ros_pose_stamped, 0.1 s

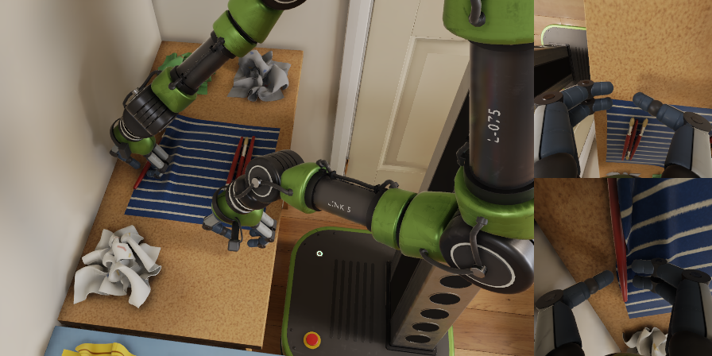R 561 -39 769, 0 -1 -100, -99 17 0, 22, tips 0 -20 129, 12 19 131, -12 19 131. L 310 132 816, -1 0 -100, 100 0 -1, 24, tips 0 21 129, 12 -20 131, -12 -20 131. Base. Camera 173 586 1697, 10 -56 -82, -99 -14 -3
right_pose: {position: {x: 0.5612, y: -0.0386, z: 0.7686}, orientation: {x: 0.644, y: -0.765, z: 0.003, w: 0.001}}
right_gripper: {position: 0.0219}
right_thumb: {thumb_x: 0.0000, thumb_y: -0.0202, thumb_z: 0.1293}
right_index: {index_x: 0.0115, index_y: 0.0187, index_z: 0.1307}
right_middle: {middle_x: -0.0115, middle_y: 0.0189, middle_z: 0.1305}
left_pose: {position: {x: 0.3099, y: 0.1318, z: 0.8162}, orientation: {x: -0.708, y: -0.706, z: 0.002, w: 0.003}}
left_gripper: {position: 0.0239}
left_thumb: {thumb_x: 0.0000, thumb_y: 0.0210, thumb_z: 0.1292}
left_index: {index_x: 0.0115, index_y: -0.0199, index_z: 0.1308}
left_middle: {middle_x: -0.0115, middle_y: -0.0202, middle_z: 0.1310}
base: {forward: 0.0000, left: 0.0000, turn_left: 0.000}

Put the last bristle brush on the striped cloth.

right_pose: {position: {x: 0.5607, y: -0.0387, z: 0.7684}, orientation: {x: 0.644, y: -0.765, z: 0.003, w: 0.001}}
right_gripper: {position: 0.0118}
right_thumb: {thumb_x: 0.0000, thumb_y: -0.0152, thumb_z: 0.1293}
right_index: {index_x: 0.0115, index_y: 0.0138, index_z: 0.1307}
right_middle: {middle_x: -0.0115, middle_y: 0.0140, middle_z: 0.1305}
left_pose: {position: {x: 0.3098, y: 0.1317, z: 0.8162}, orientation: {x: -0.708, y: -0.706, z: 0.002, w: 0.003}}
left_gripper: {position: 0.0236}
left_thumb: {thumb_x: 0.0000, thumb_y: 0.0212, thumb_z: 0.1296}
left_index: {index_x: 0.0115, index_y: -0.0202, index_z: 0.1307}
left_middle: {middle_x: -0.0115, middle_y: -0.0203, middle_z: 0.1310}
